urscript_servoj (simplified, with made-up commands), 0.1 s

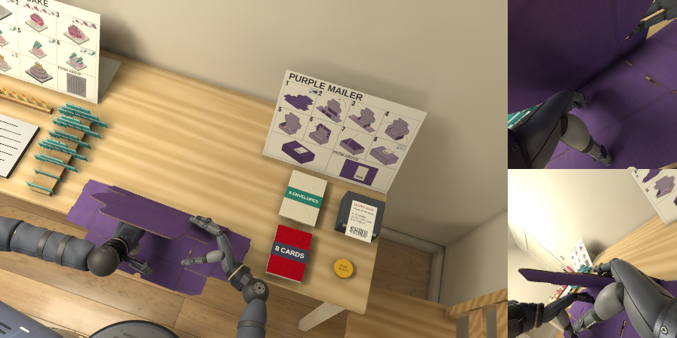R joints -3 25 -13 88 125 -53 -21, 439 -101 112, -16 99 -3, 98 17 12, 96, tips 15 -12 123, 21 104 125, 4 106 125, -12 107 122, -29 107 101. L joints 41 29 -89 114 2 -85 89, 411 45 15, 4 0 -100, -100 0 -4, 96, tips 15 12 123, 21 -106 124, 5 -104 126, -13 -107 122, -28 -104 102. Torso joints 783. Base. Camera 130 -278 1265, 44 6 -89, 31 -95 9
right: servoj([-0.0547, 0.4328, -0.2197, 1.5402, 2.1771, -0.9278, -0.3679])
right: rq_move(0)
right: set_thumb([0.015, -0.012, 0.123])
right: set_index([0.021, 0.104, 0.125])
right: set_middle([0.004, 0.106, 0.125])
right: set_ring([-0.012, 0.107, 0.122])
right: set_little([-0.029, 0.107, 0.101])
left: servoj([0.7184, 0.5020, -1.5595, 1.9845, 0.0401, -1.4858, 1.5596])
left: rq_move(0)
left: set_thumb([0.015, 0.012, 0.123])
left: set_index([0.021, -0.106, 0.124])
left: set_middle([0.005, -0.104, 0.126])
left: set_ring([-0.013, -0.107, 0.122])
left: set_little([-0.028, -0.104, 0.102])
set_torso([0.783])
set_base([0.000, 0.000, 0.0000])

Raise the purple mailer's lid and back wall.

right: servoj([-0.0507, 0.4233, -0.2213, 1.5263, 2.1807, -0.9426, -0.3773])
right: set_index([0.021, 0.105, 0.125])
right: set_ring([-0.013, 0.107, 0.122])
right: set_little([-0.027, 0.104, 0.103])
left: servoj([0.7192, 0.5032, -1.5529, 1.9590, 0.0830, -1.4581, 1.5466])
left: set_thumb([0.015, 0.011, 0.124])
left: set_middle([0.006, -0.107, 0.127])
